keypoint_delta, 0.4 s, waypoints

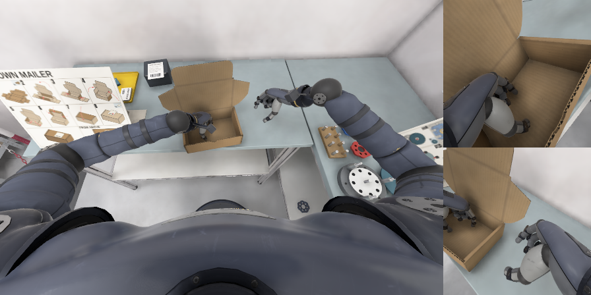R 153 478 385, -37 92 -11, -41 -6 91, 35, tips 15 12 124, 16 81 126, 5 43 74, -10 40 66, -21 39 60. L -61 583 365, 13 99 -4, -33 0 -94, 35, tips 16 -13 124, 15 -84 126, 6 -43 74, -10 -40 66, -21 -39 60. Base. Head -2 64. Camera 1450, 0 90 44, 100 0 0

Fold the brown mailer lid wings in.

R564543537381406477402412493t502500499i499500500m500500500r500500500l500500500 L497517496498500491504500509t500510501i501501500m500500500r500500500l500500500 B500500500
